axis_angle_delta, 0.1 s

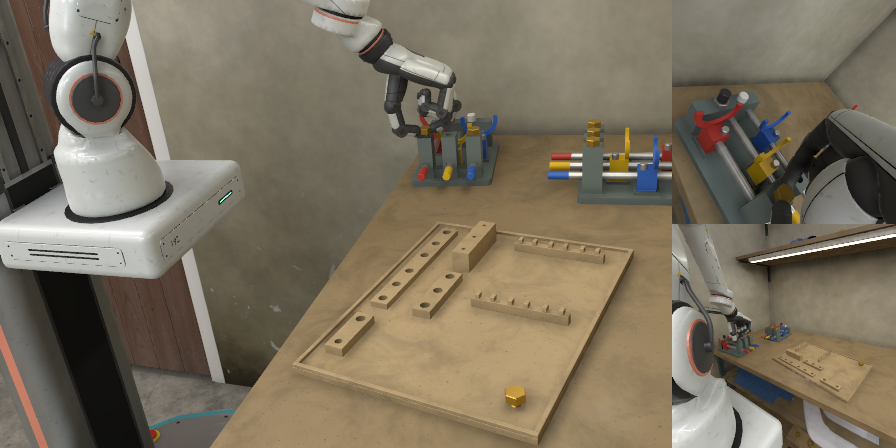R 461 402 93, 2 -1 -100, 86 51 1, 6, tips 24 46 154, 26 83 156, 9 64 89, -14 61 80, -31 59 72. Base. Camera 798 -847 541, -36 83 -42, 93 34 -13

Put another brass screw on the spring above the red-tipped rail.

position: 0.0 0.0 0.0; rotation: -0.01 -0.04 -1.00 10.8; gripper: 0.0; thumb: 0.2 1.2 -0.4; index: 0.2 -1.2 -0.6; middle: 0.0 0.0 0.0; ring: 0.0 0.0 0.0; little: 0.1 0.0 0.0
base: 0.0 0.0 0.0
